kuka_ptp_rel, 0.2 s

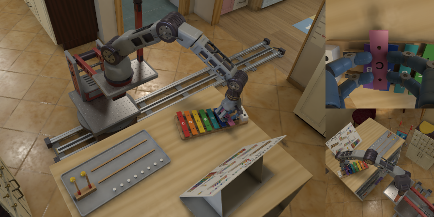R joints -25 46 74 0 60 128, 924 288 73, 0 1 -100, -23 -97 -1, 20, tips 18 -18 130, 18 18 130, -18 18 130, -18 -18 130. Torso joints 333. Base. Camera 1509 -539 1204, -54 39 -75, 56 83 2

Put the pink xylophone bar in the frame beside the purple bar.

PTP_REL {A1 -2.83, A2 1.85, A3 -3.28, A4 0.16, A5 1.82, A6 7.34}
GRIP(5.2)
